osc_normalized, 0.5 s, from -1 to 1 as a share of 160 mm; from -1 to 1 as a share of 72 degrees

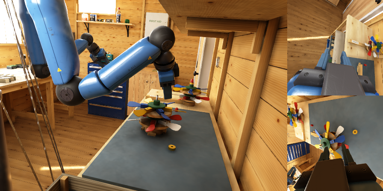R 472 -330 257, 46 33 -83, -36 -78 -51, 42. L 505 370 254, 65 23 -73, 63 -69 35, 41. Base. Camera 16 -865 432, 53 80 -27, 84 -53 8

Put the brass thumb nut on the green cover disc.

[0.028, -0.016, -0.120, -0.082, -0.071, 0.267, 0.11, 0.000, 0.008, 0.002, 0.000, 0.000, 0.000, 0.13, 0.000, 0.000, 0.000]
